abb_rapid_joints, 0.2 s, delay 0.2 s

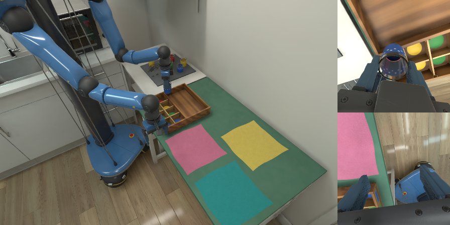R joints -7 35 60 0 -95 -143, 636 -151 162, 0 0 -100, -50 -87 0, 94. L joints 3 7 103 0 -109 24, 471 239 160, 0 0 -100, 46 -89 0, 53. Torso joints 774. Base. Camera 1019 -601 920, -39 58 -71, 87 49 -7
T_ROB_R: MoveAbsJ [-6.7,35.4,59.8,-0.1,-95.2,-143.4], vmax, fine, tool0;
T_ROB_R: g_MoveTo 94.0;
T_ROB_L: MoveAbsJ [3.4,6.7,102.7,-0.2,-109.3,23.8], vmax, fine, tool0;
T_ROB_L: g_MoveTo 52.8;
Set_torso [774.1];
Set_base [0.0,0.0,0.0];

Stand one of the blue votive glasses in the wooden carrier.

T_ROB_L: MoveAbsJ [-4.2,15.7,90.9,-0.1,-106.3,26.2], vmax, fine, tool0;
T_ROB_L: g_MoveTo 48.0;
Set_base [0.0,0.1,0.0];
